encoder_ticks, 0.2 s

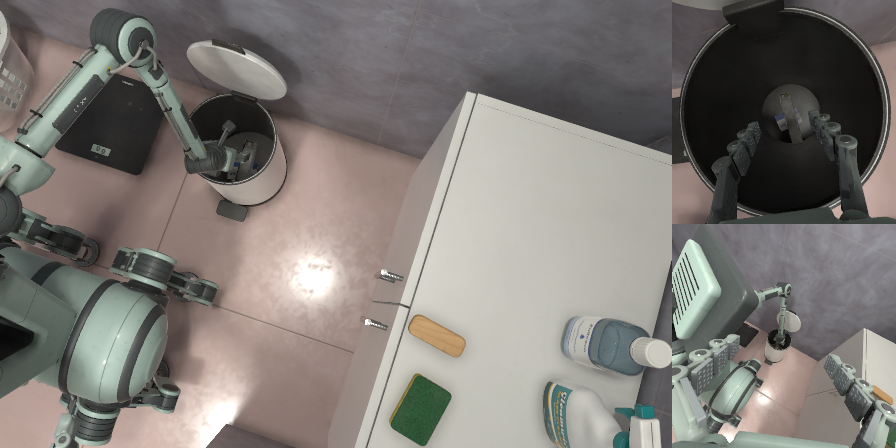R joints 105 29 -42 98 -45 87 -15, 338 29 1135, -24 78 -58, 94 33 5, 116. L joints 55 78 -124 103 34 -49 -25, 236 536 325, -5 38 -92, 100 4 -4, 72. Torso joints 157. Camera 617 254 1727, -4 13 -99, 95 32 1
3244,2380,1567,3159,1541,3033,1874,116,2673,2939,636,3216,2436,1488,1767,72,157

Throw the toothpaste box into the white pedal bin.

3244,2380,1567,3159,1541,3032,1874,116,2680,2951,639,3234,2436,1473,1760,72,157
